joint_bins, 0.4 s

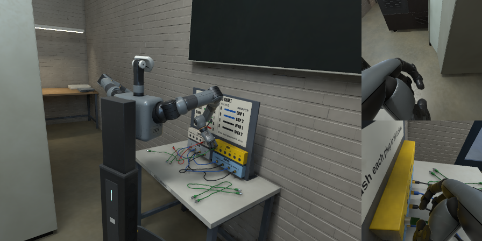R joints 102 56 -127 92 -93 77 11, 532 -307 172, 43 -16 -89, -62 -77 -15, 9, tips 17 29 107, 25 64 109, 6 44 75, -13 40 66. L joints 100 92 -123 110 -88 90 40, 374 417 223, 23 44 -87, 97 -4 24, 8, tips 17 -29 107, 25 -64 108, 6 -43 74, -13 -40 67. Torso joints 745. Base. Camera -934 -930 807, 81 51 -27, 55 -84 6

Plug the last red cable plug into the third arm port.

143 154 139 182 123 152 153 24 128 128 128 128 128 128 128 128 128 128 128 128 128 127 128 127 128 128 128 22 128 128 128 128 128 128 128 128 128 128 128 128 128 128 128 128
